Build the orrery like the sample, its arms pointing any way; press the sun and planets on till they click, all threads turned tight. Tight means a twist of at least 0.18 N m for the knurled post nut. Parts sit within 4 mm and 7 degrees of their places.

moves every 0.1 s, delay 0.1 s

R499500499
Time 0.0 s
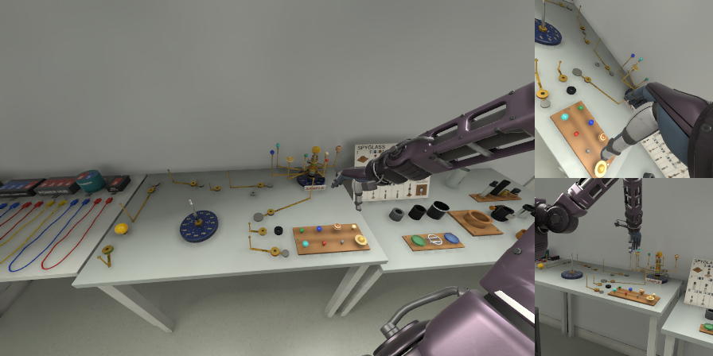C540 R555594342500600499462500593081t513490603i518589604m503590605r489590602l476588586e577501278

Rm500499500
Ri498500500m500484499r500491501l500498501
R499499500i496500500m500463488r500464495l502480506
Ri496500500m501453468r502446473l505455497
Ri497500500m502464463r502456456l506448473
Rm501484473l503467461
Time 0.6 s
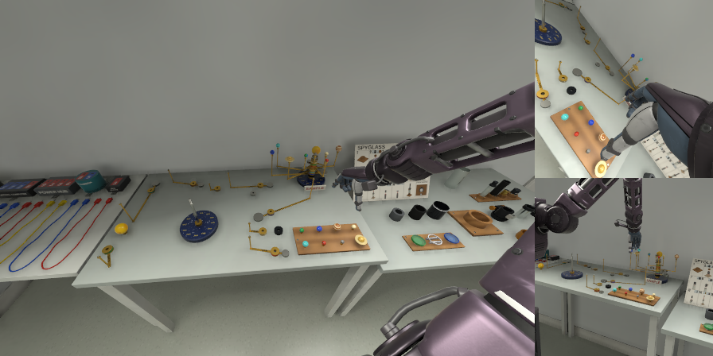C540 R555593342500600499462500593062t513490603i514589604m504541577r491536578l481543583e577501278

Rm501496488l502489470
Rm500499494l500500486
Rm500500496r500501496l501500495
Rm500500497l500501497
R500499502502500501500r500501497l500500499
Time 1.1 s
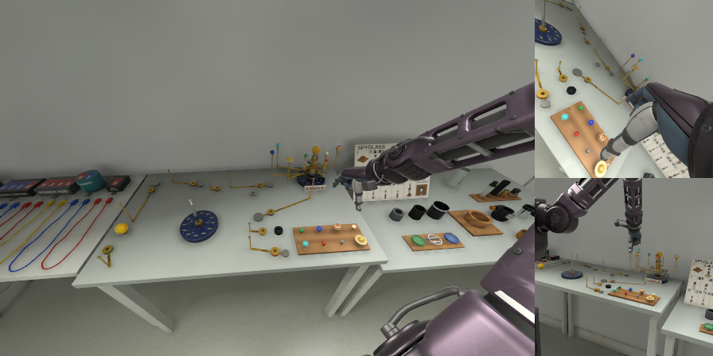C540 R555593342500600499462500593061t513489603i513589604m505537563r491534557l482532551e577501278

R501499506504501503500l500500499
R502499511507502505500
R504500515510503507500
R505501519512505509500
R506504521513506509500e537539495
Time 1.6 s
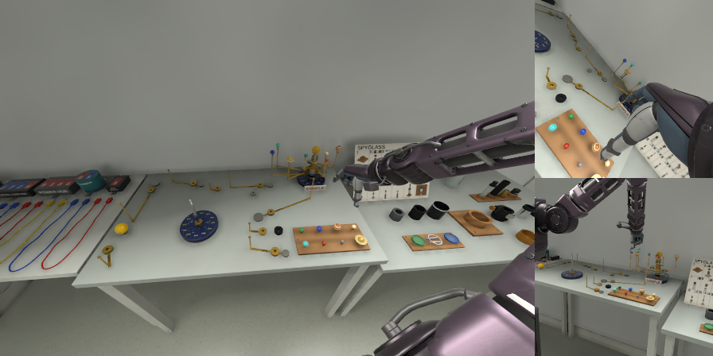C540 R556593349490599512467485593061t513489603i513589604m505537562r491534556l482532550e587509276

R505507523513507509500e538548496
R503512523512509509500e536557499
R500517524510509508500e531563502
R494523523507509508500e524568507
R486528523504508507500e515572513
